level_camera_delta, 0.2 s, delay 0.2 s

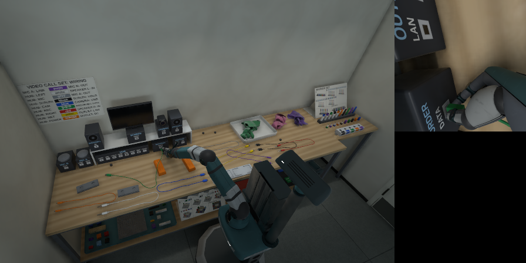R -245 1239 1201, -78 5 62, 17 98 12, 0, tips 18 37 125, 19 60 126, 7 45 62. Base. Camera 1282, 2 66 75, 100 -3 0

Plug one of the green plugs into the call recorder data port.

R498502507500500500500t500520492i501486495 B500500500
